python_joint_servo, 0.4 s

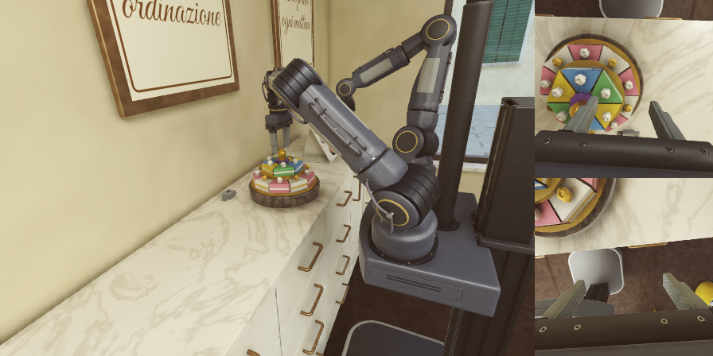R joints 25 -5 20 122 -21 62 6, 311 -283 173, 0 0 -100, -2 -100 0, 110. L joints -20 50 35 66 -40 89 -129, 484 -59 226, 0 1 -100, 6 100 1, 72. Torso joints 571. Base. Camera 43 816 516, 46 -80 -38, -88 -47 -8
right.servo_j([0.439, -0.086, 0.350, 2.135, -0.361, 1.080, 0.096])
right.gripper.move(0.110)
left.servo_j([-0.345, 0.868, 0.612, 1.146, -0.697, 1.557, -2.245])
left.gripper.move(0.072)
torso.move(0.571)
base.move(0.000, 0.000, 0.000)

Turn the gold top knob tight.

right.servo_j([0.439, -0.085, 0.350, 2.135, -0.362, 1.078, 0.097])
left.servo_j([-0.171, 0.636, 0.654, 1.424, -0.625, 1.502, -2.288])
left.gripper.move(0.107)
